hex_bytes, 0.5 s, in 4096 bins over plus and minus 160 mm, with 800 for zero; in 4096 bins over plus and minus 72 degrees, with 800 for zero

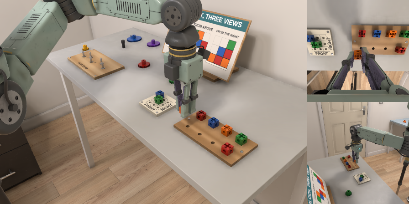R 49 403 584, 0 100 0, 61 0 -79, 19. Camera 475, -4 55 84, 100 8 0

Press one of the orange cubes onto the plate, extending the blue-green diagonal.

7E7310832800800800FFE
